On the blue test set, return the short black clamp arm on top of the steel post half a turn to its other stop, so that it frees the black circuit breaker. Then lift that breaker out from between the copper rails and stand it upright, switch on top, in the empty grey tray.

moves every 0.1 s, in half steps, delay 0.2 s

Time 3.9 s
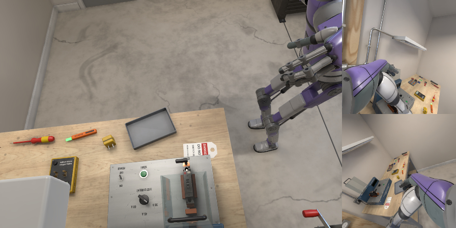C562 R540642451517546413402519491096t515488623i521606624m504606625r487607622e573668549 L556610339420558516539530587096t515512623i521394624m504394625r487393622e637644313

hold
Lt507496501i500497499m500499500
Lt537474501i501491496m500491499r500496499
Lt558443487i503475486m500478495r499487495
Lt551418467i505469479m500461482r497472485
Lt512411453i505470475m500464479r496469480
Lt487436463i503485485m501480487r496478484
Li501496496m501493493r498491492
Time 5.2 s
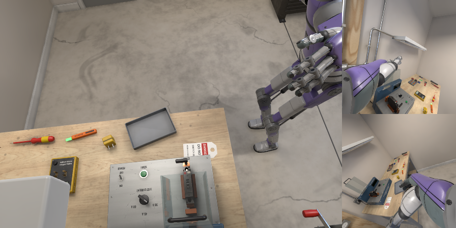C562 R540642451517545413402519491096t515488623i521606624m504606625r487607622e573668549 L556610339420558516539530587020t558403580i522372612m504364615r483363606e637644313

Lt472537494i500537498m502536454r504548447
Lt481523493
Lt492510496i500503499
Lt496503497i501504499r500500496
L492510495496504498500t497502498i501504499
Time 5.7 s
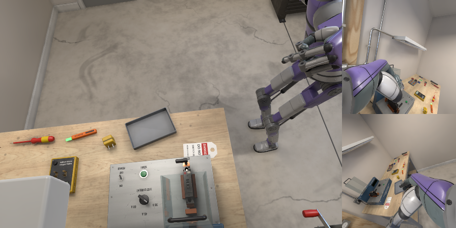C562 R540642451517545413402519491096t515488623i521606624m504606625r487607622e573668549 L556610339420558516539530587000t525453583i516447626m506457575r490460569e637644313

L482528485490508492500t498502499
L467548475485516486500
L455562471480520482500e376598494
L448572468476522479500e405592505
L449574465475522478500e465570507
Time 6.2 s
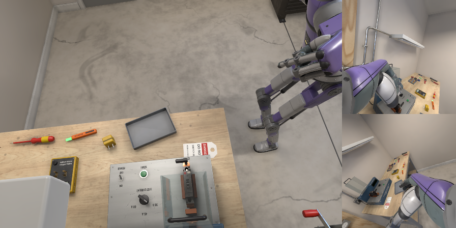C562 R541642452517545413402519491096t515488623i521606624m504606625r487607622e573668549 L552616336426564518548534581000t522456580i517452625m506457575r490460566e619658311

L448572468473524479500e490554506
L446568467473524479500
L441566470473522479500
L440560473472518477500
L443554478472514477500
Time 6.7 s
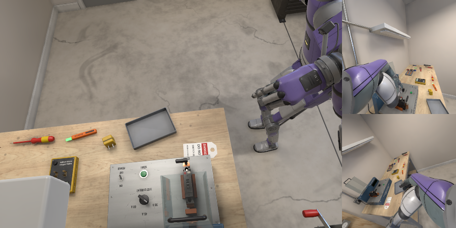C562 R541642451517546413402519491096t515488623i521606624m504606625r487607622e573668548 L538635328443581515570538560000t522456581i517452625m506457575r490460566e613672312

L446548479472512477500e510462494
L442548481471512475500e494466497
L439546480471512475500e461488505
L436546482470512476500
L435546485470512476500
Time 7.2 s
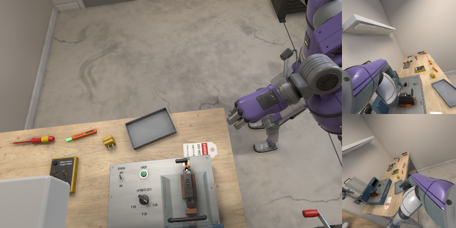C562 R541642451517545413402519491096t515488623i521606624m504606625r487607622e573667549 L524650321463593499585534541000t522456581i517452625m506457575r490460566e611666312

L438542486470512476500
L438544486470512476500
L439546483470512476500
L440548482470510476500
L438554478472510477500
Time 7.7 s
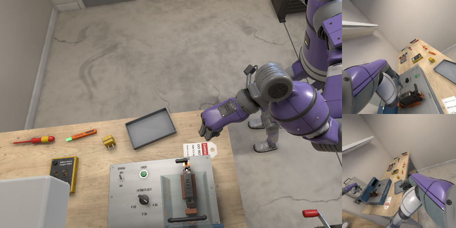C562 R540642451517546413402519491096t515488623i521606624m504606625r487607622e573668549 L509661316483596477595522523000t522456581i517452625m506457575r490460566e593669318

L435560476473510479500
L434564471474510480500
L436566470475510482500
L446560471480508486500
L459550478487506489500
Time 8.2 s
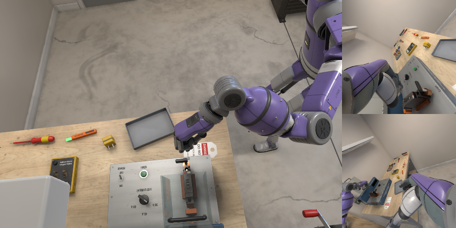C562 R540642451517546413402519491096t515488623i521606624m504606625r487607622e573668549 L493676309499589455599506511000t522456581i517452625m506457575r490460566e580670326

L475532485491504493500
L489512493
hold
hold
L500502500
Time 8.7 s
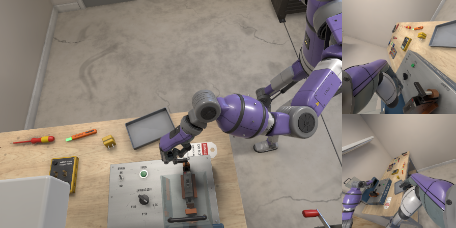C562 R540642451517545413402519491096t515488623i521606624m504606625r487607622e573668549 L486685305504585447600500507000t522456581i517452625m506457575r490460566e576671329

L500514496
L501528490
L502536487
L500538488
L500540493
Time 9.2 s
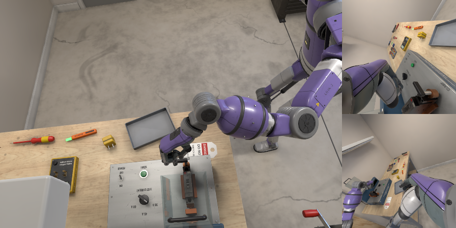C562 R540642452517545413402519491096t515488623i521606624m504606625r487607622e573668549 L486688304504585447600500507000t522456581i517452625m506457575r490460566e577673328

L500538500
L499528514
L499516526
L498508532
L498504532
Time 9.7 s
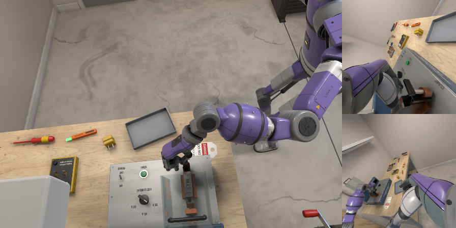C562 R540642451517545413402519491096t515488623i521606624m504606625r487607622e573668549 L486697304503585448600500507000t522456581i517452625m506457575r490460566e579677328

L498502532
L500502532
L507502531i500502499
L515500529e509500492
L520500523
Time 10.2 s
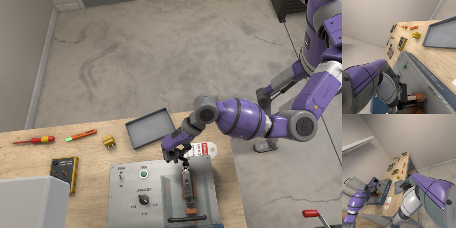C562 R540642451517545413402519491096t515488623i521606624m504606625r487607622e573668549 L485697311503585448600500507000t522456581i517450625m506457575r490460566e578679329

L525498518
L525500515
L528500509
L529500502i501506498
L529498494i501507498
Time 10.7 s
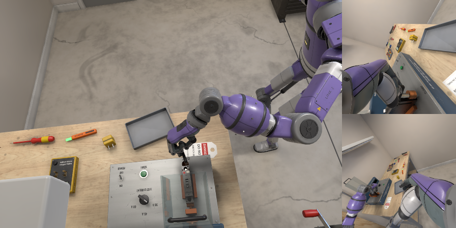C562 R540642451517545413402519491096t515488623i521606624m504606625r487607622e573668548 L491697316503585447600500507000t522456581i516448626m506457575r490460566e583679326

L528498488
L527500482499498498500
L525500479i501508497
L519500477i501509497
L513500474i502510497
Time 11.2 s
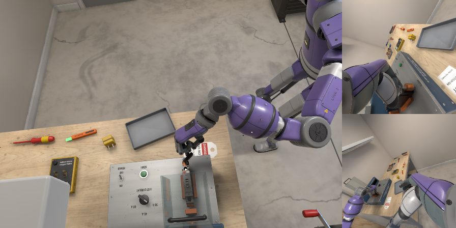C562 R540642452517545413402519491096t515488623i521606624m504606625r487607622e573668548 L497697315503585447600500506000t522456581i517449626m506457575r490460566e588679323

L508500470i501508497
L508500470
hold
Li500502499
Li500501499
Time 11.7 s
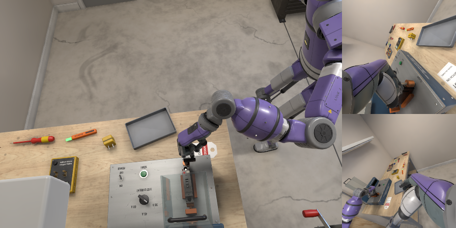C562 R540642452517545413402519491096t515488623i521606624m504606625r487607622e573668548 L498697313503585448600500506000t521456580i518457623m506457575r490460566e589678322

L508498479
L506492490i500499500
L503482501i499498501
L497470495
L492464486i499497501
L489462477i499497501
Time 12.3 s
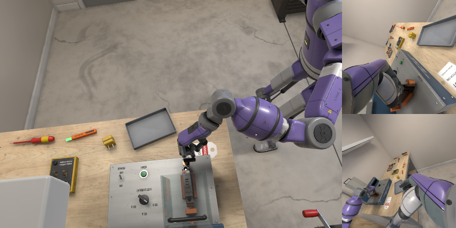C562 R540642451517545413402519491096t515488623i521606624m504606625r487607622e573668548 L498695313504585447600500507000t521456580i518456623m506457575r490460566e588678322

L490468478
L494478485i499498501
Li500498501
hold
hold
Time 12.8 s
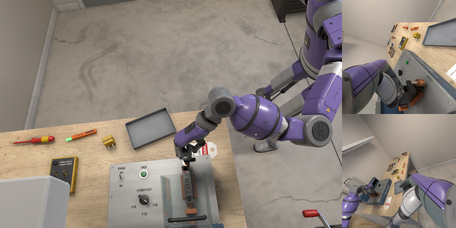C562 R540642451517545413402519491096t515488623i521606624m504606625r487607622e573668548 L496688309504585447600500507000t522456580i517453624m506457575r490460566e585675323

hold
Lt499499508i499491503m500500504r500500501
Lt498507528i499472505m499497520r500502513
Lt495530542i501460503m498476541r499493537
Lt495549535i503454498m498445545r497456553
Lt496549516i503471496m499447529r498439542
Lt498529501i503481495m500463509r499447519
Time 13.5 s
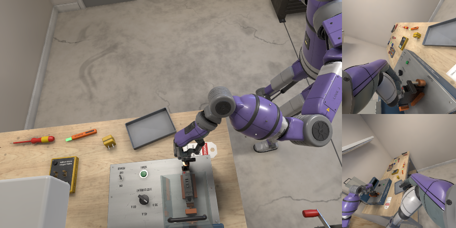C562 R540642451517545413402519491096t515488623i521606624m504606625r487607622e573668548 L496688309504585447600500507022t518471616i517420629m505447607r489460592e585675323

Lt499513497m500482500r500476502
Lr500486498
hold
Lt500497501i501498500m500501500r500497498
L497504490500502500500t500490502i500502500m500505500r500503499
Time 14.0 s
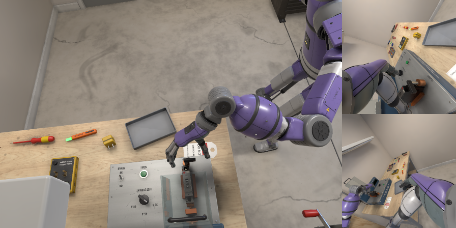C562 R540642451517545413402519491096t515488623i521606624m504606625r487607622e573668548 L496688309504585447600500507096t515511623i521398626m504395625r488397623e585675323

L492508479501504497500i500503500
L490516467501506495500i500505500m500505500r500505500
L488522463500508493500t500496500i500504500m500505500r500505500
L490528464i500504500m500505500r500505500
L494532466t500498500i500504500m500505500r500505500
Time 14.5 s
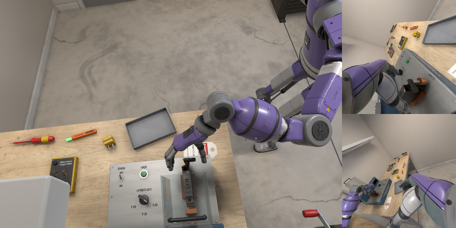C562 R540642451517545413402519491096t515488623i521606624m504606625r487607622e573668548 L495690305505585447600497504085t515502625i521402626m504400625r488400621e585675323

L496536470500502500500t500497500i500504500m500505500r500505500
L499536475t500497500i500504500m500505500r500506500
L499532479i500504500m500505500r500505500
L500526484t500497500i500504500m500505500r500505500
L499522487t500497500i500504500m500505500r500505500
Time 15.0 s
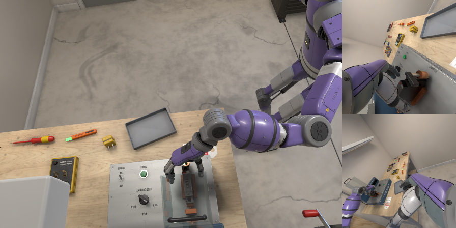C562 R540642451517545413402519491096t515488623i521606624m504606625r487607622e573668548 L493699297505585447600495502074t515497625i521409626m504408625r488408621e586677323

L499516491i500504500m500505500r500505500
L500510496t500497500i500504500m500505500r500505500
Li500504500m500505500r500505500
Lt500497500i500504500m500505500r500505500
Lt500497500i500505500m500505500r500505500
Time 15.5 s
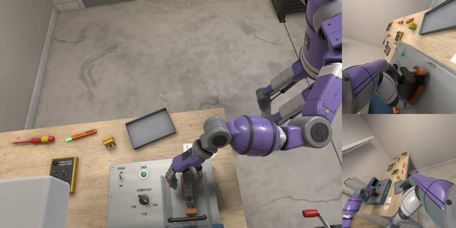C562 R540642451517545413402519491096t515488623i521606624m504606625r487607622e573668548 L493703294505585447600496502064t515494625i521415626m504416625r488416621e587678323

Li500505500m500505500r500505500
Lt500497500i500505500m500505500r500505500
Lt500496500i500505500m500505500r500505500
Li500505500m500505500r500505500
Lt500496500i500505500m500505500r500505500
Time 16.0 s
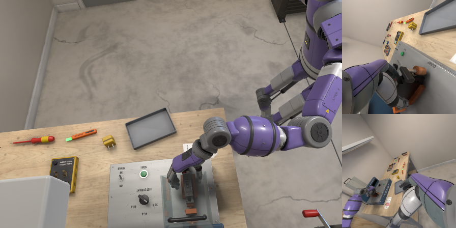C562 R540642451517545413402519491096t515488623i521606624m504606625r487607622e573668548 L493703294505585447600496502052t515490625i521422626m504423625r488423621e587678323

Lt500495500i500506500m500505500r500505500
Lt500495500i500506500m500505500r500505500
Lt500495500i500506500m500505500r500505500
Lt500494500i500506500m500505500r500505500
Lt500494500i500506500m500505500r500505500
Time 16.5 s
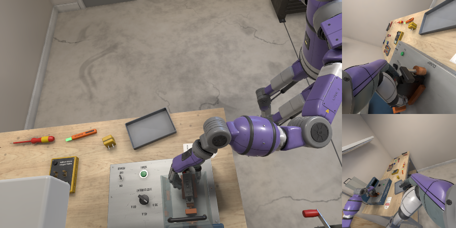C562 R540642451517545413402519491096t515488623i521606624m504606625r487607622e573668548 L493703294505585447600496502038t515483625i521431626m504431625r488431621e587678323

Lt500494500i500506500m500505500r500505500
Lt500494500i500501500m500505500r500505500
Lt500493500m500505500r500505500
Lt500493500m500505500r500505500
Lt500492498i500506499m500503499r500504500
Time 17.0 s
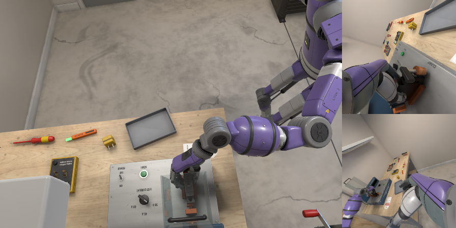C562 R540642451517545413402519491096t515488623i521606624m504606625r487607622e573668548 L493703294505585447600496502023t515475625i521436626m504438626r488439621e587678323

Lt502480494i500513496m500506497r500503499
Lt503469488i500518494m500509495r500505498
L501492497t503468487i499518493
L500478500t503467487i499519493m501511495
L497462499
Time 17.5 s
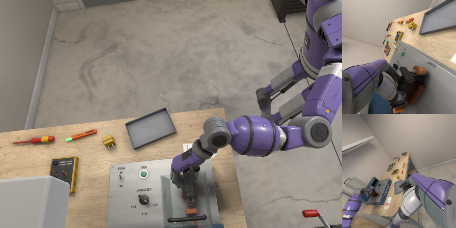C562 R540642451517545413402519491096t515488623i521606624m504606625r487607622e573668548 L493703294505585447600495502019t516473625i521438625m504440625r487442622e586678323

L491452501
L473458497500504500500t502468487
L448472494500510500500
L435488504498518501500
L435494520498526501500
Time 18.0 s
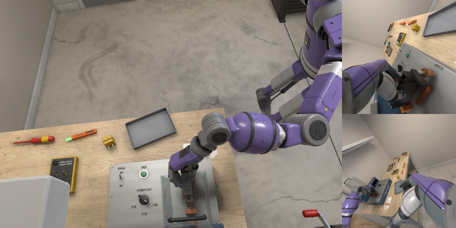C562 R541642451517545413402519491096t515488623i521606624m504606625r487607622e573668548 L490694294504585447600495500018t516472625i521438626m505440625r487442621e580673327

L449498544498532501500
L464498561500536500500e487498513
L473500569500536500500e499504505
L475502573500538500500e499506505
L475504575500538500500
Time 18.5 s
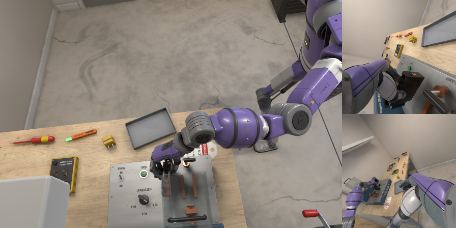C562 R540642451517545413402519491096t515488623i521606624m504606625r487607622e573668548 L476693303490585448597495474018t516472625i521438626m505440625r487442621e572671332

L476504574500538500500
L475502575501540502500t500468488r501505498
L477502572501540502500
L475504573500538500500
L478508569500536500500
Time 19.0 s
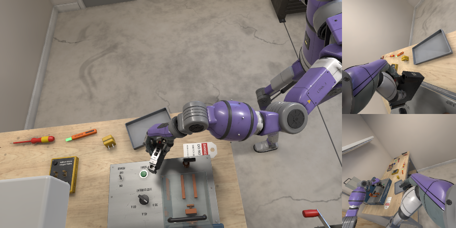C562 R540642451517545413402519491096t515488623i521606624m504606625r487607622e573668549 L469694322473585454582496443018t516472625i521438626m505440625r488442621e569674335

L477516572500538500500
L477524567500536500500
L475536568502528499500
L474546574502522499500
L476554570500516500500
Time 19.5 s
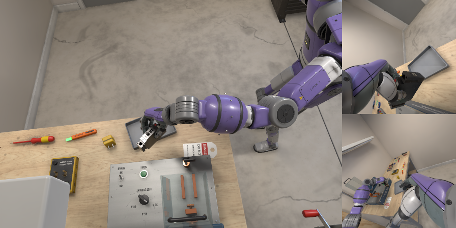C562 R540642451517546413402519491096t515488623i521606624m504606625r487607622e573668549 L463699340460585465560495420018t516472625i521438626m505440625r488442621e564675343

L479558563500514500500
L484554551500510500500
L485544541500510500500
L488536535500508500500
L491530528500506500500
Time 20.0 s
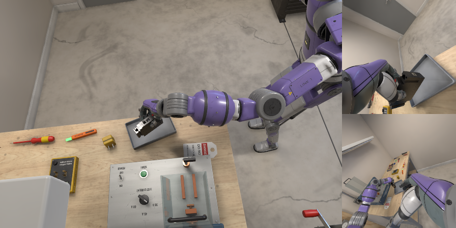C562 R540642451517546413402519491096t515488623i521606624m504606625r487607622e573668548 L457712356456585471549496413018t516473625i521438626m505440625r488442621e559680352

L495520519500504500500
hold
hold
hold
L500498500
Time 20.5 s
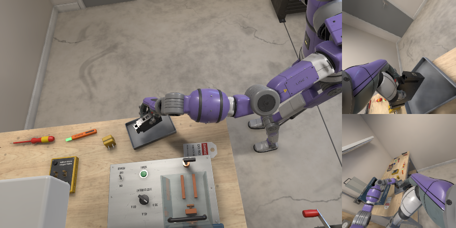C562 R540642451517545413402519491096t515488623i521606624m504606625r487607622e573668549 L455718362455585473545495411018t516473625i521438626m505440625r488442621e558681355

hold
L500506500t499468488
L500518500
L500528500
L500528500
L500526500
L500522500
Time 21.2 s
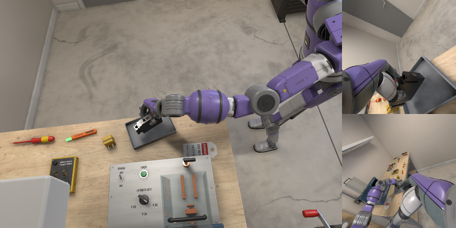C562 R540642451517545413402519491096t515488623i521606624m504606625r487607622e573668549 L455722362455585473545496411018t516473625i521438626m505440625r488442621e558683356

L500518500
L501512502
L501506502
hold
hold
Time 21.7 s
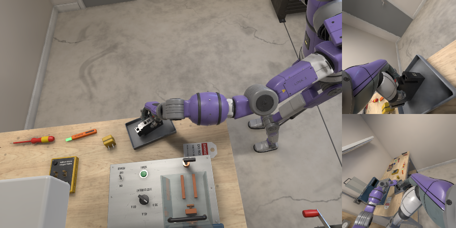C562 R540642451517545413402519491096t515488623i521606624m504606625r487607622e573668549 L455727362455585473545496411018t515473625i521438626m505440625r488442621e558684357

L500502500t499478493i499512496m500507497r500503499
Lt500495499i500503499m500502499r500501500
Lt500501500i500499500m500499500r500499500
Lt500501500i500498500m500498500r500498500
Lt500501500i500498500m500498500r500498500
Lt500502500i500498500m500498500r500497500
Lt500505500i500493500m500492500r500490500
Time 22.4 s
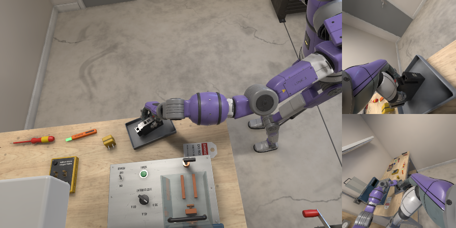C562 R540642452517545413402519491096t515488623i521606624m504606625r487607622e573668549 L455727362455585473545496411023t515475625i521436626m504438626r488440622e558684357

Li500492500m500491500r500488500
Lt500503500
Lt500500499r500496500
hold
hold
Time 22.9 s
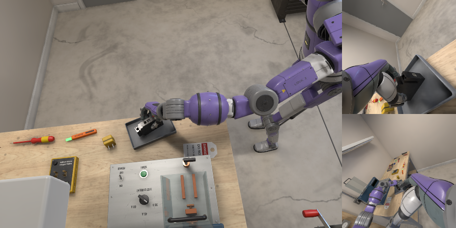C562 R540642451517545413402519491096t515488623i521606624m504606625r487607622e573668549 L455727362455585473545496411036t515480625i521428626m504429626r488428622e558684357

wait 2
L503488501t500503501i500497500m500496500r500496500
L506474503t500509501i500491500m500490500r500491500
L509460504t500514501i500486500m500486500r500486500
L510452506t500514500i500486500m500486500r500486500
L514440508e510486473
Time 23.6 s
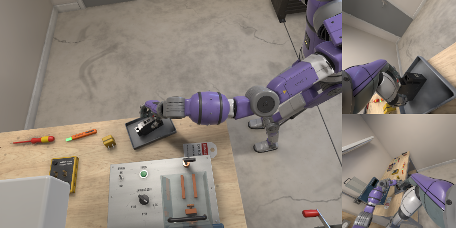C562 R540642451517545413402519491096t515488623i521606624m504606625r487607622e573668549 L456723362455585473545495411052t515486625i521419626m504419626r487419622e559684355

L518434510e510484471
L527430510e516486468
L535432512
L541438511
L543450510
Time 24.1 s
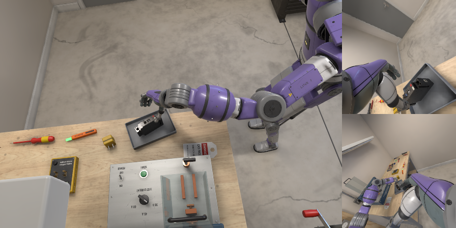C562 R540642451517545413402519491096t515488623i521606624m504606625r487607622e573668548 L462706365455585473545495411070t515496625i521411626m504410626r487410622e562681347

L539458507
L532468507
L519482505
hold
L500500500500500500500
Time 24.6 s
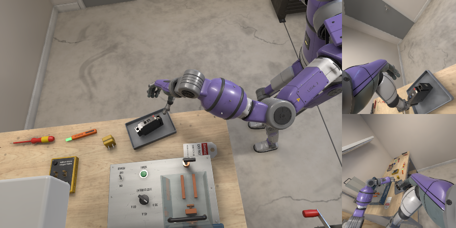C562 R540642451517545413402519491096t515488623i521606624m504606625r487607622e573668548 L471696367455585473545496411070t515496625i521411626m504410626r487410622e567680341

hold
hold
hold
hold
hold
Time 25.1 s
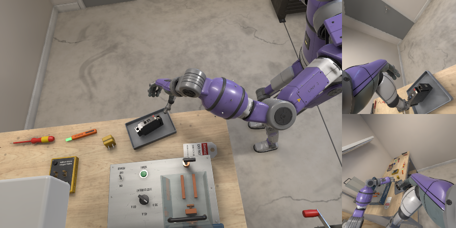C562 R540642451517545413402519491096t515488623i521606624m504606625r487607622e573668548 L471696367455585473545496411070t515496625i521411626m504410626r487410622e567680341

hold
hold
hold
hold
hold
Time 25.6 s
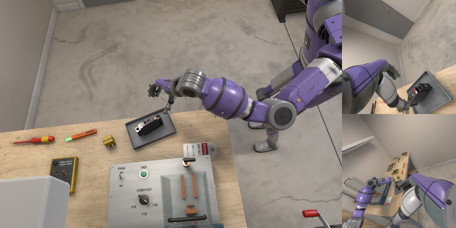C562 R540642451517545413402519491096t515488623i521606624m504606625r487607622e573668548 L471696367455585473545496411070t515496625i521411626m504410626r487410622e567680341

done
